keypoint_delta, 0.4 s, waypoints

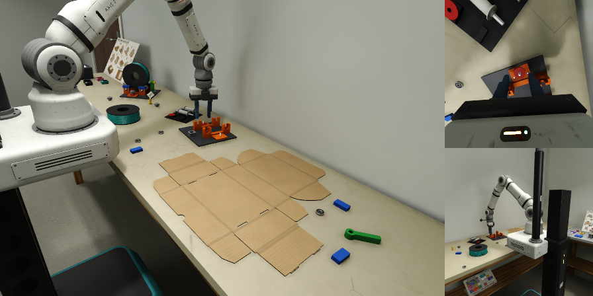R -61 417 1101, 0 100 -1, 96 0 29, 40. Base. Camera 1294, 2 46 89, 100 -5 0

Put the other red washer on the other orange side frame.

R393492568498501526502501473
